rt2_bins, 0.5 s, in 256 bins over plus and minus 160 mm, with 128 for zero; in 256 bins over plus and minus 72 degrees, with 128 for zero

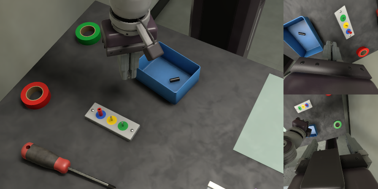R 406 -83 279, 0 0 -100, 0 -100 0, 94. L 443 59 79, 14 -3 -99, 80 -58 13, 8. Camera 743 363 632, -41 -37 -84, -61 79 -5

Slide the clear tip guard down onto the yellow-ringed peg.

0 128 128 128 128 128 128 0 132 127 125 138 120 121 241
